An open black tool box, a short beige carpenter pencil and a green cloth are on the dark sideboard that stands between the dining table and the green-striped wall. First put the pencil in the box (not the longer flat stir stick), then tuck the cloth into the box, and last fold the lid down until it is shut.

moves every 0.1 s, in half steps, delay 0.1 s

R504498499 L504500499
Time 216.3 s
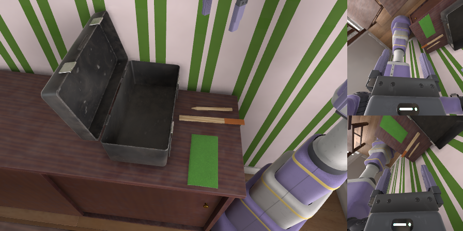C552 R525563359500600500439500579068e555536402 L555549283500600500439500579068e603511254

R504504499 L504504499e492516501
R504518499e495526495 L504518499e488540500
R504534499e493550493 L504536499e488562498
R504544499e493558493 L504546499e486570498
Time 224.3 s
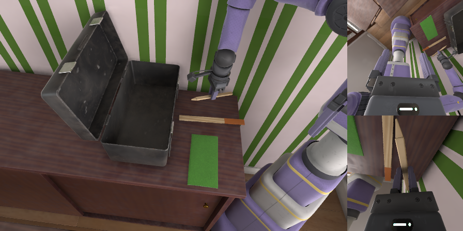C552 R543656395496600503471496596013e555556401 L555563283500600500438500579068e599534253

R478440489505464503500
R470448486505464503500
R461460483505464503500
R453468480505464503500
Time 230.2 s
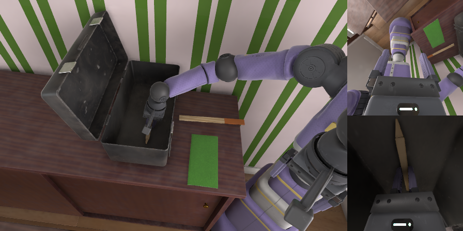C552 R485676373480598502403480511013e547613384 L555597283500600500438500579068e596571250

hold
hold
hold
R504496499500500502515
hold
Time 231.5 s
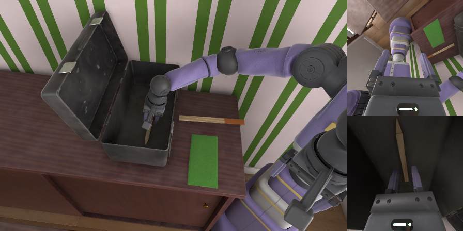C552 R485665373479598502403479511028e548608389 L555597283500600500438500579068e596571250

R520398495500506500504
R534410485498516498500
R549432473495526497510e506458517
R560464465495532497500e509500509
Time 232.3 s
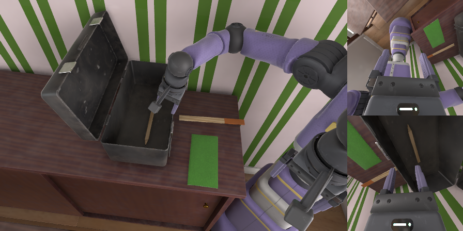C552 R500639362482598505411482542043e551596397 L555597283500600500438500579068e596571250

R561500463495536497505
R559502463493538497500
R555506464493538495505
R554510466495536495500
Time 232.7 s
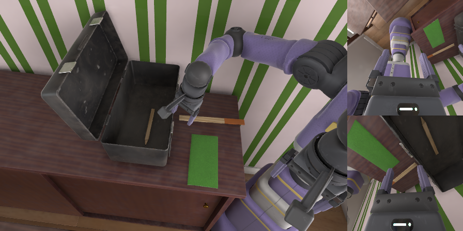C552 R513639354486599506426486566053e552599397 L555597282500600500438500579068e596570250

R550514469495536497504e493506493
R544520472493538497500e493506491
R541524474493538495503e494516487
R539530476495538495500
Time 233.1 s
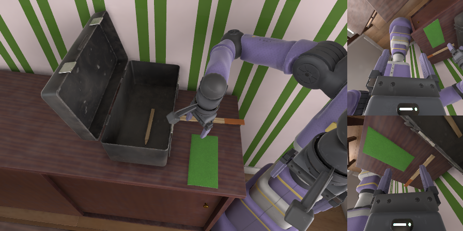C552 R523643347490599506447490584062e550600395 L555597282500600500438500579068e596571250

R535538479495536497500
R530544482495536497500
R524548484493536497503
R518556487493536497500
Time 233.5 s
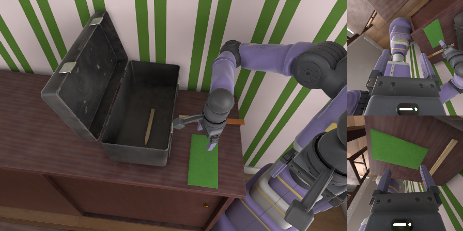C552 R530652342495600505473494596065e552608392 L555597283500600500438500579068e596571250

R515564492495536497500
R510568497495536497500
R508566499496532499500
R506552499498524498500
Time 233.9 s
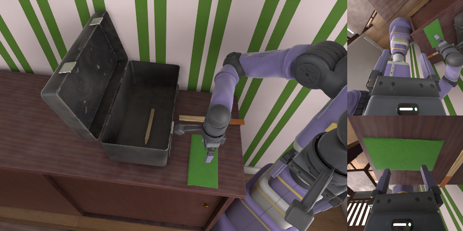C552 R533666340499600501501499600068e556617390 L555597283500600500438500579068e596570250

R502532500498514500500
R502512500
R504500499500502500500
hold
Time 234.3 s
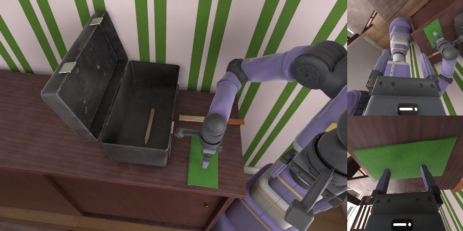C552 R533674340499600500513500599068e559621389 L555597283500600500438500579068e596571250

hold
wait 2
R498498500
hold
hold
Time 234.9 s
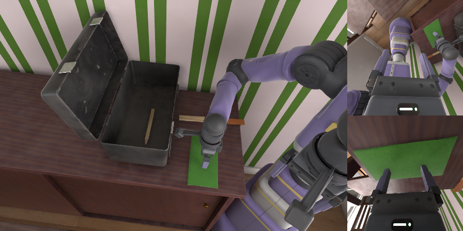C552 R533674339500600500513500599068e559621389 L555597283500600500438500579068e596571250

hold
R502502502
R504506501500498500500
R506508499
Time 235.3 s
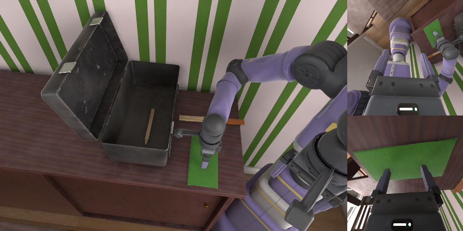C552 R532675340500600500513500599068e559621389 L555597283500600500438500579068e596571250

R506508499500498500500
R504508499
R504510501
R502510502
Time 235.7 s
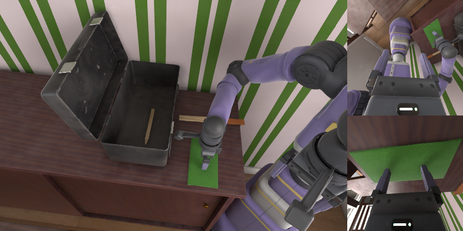C552 R533677339500600500512500599068e560622388 L555597283500600500438500579068e596571250

R502510500
R502508500
R502498500
hold
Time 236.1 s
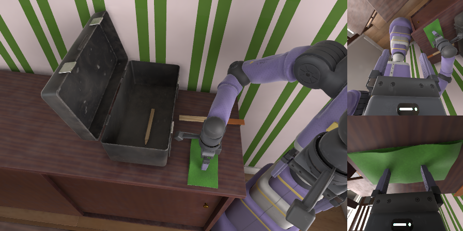C552 R533678340500600500512500599068e560622388 L555597283500600500438500579068e596570251

hold
hold
hold
hold
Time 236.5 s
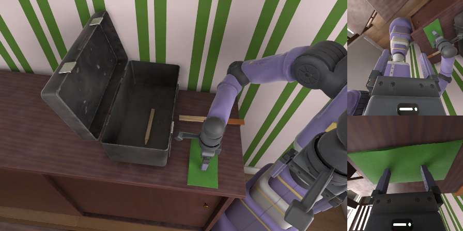C552 R533678340500600500512500599068e560622388 L555597283500600500438500579068e596571251

R504502499
R504504499500500500495
hold
hold
hold
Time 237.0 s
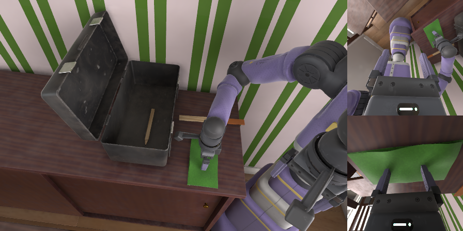C552 R533678339500600500512500599066e560622388 L555597283500600500438500579068e596571251

R502504502500500500495
hold
R502504502500500500495
hold
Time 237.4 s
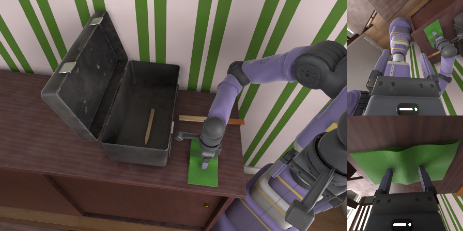C552 R533678339500600500512500599058e560622388 L555597282500600500438500579068e596571251

R504504501500500500495
hold
R502504500500500500495
hold
